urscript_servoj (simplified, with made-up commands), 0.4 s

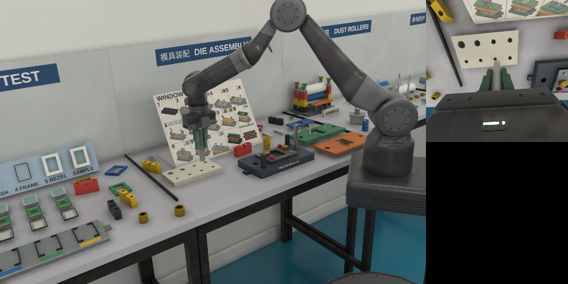R joints -13 52 65 0 63 49, 668 73 119, 1 0 -100, -58 -81 -1, 20. Torso joints 463. Base. Camera 127 1200 600, 38 -86 -35, -92 -38 -7
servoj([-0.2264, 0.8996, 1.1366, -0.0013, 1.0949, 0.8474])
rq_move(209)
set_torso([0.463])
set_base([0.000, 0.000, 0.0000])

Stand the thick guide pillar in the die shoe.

servoj([-0.1882, 0.7432, 1.4386, -0.0018, 0.9548, 0.8100])
rq_move(255)
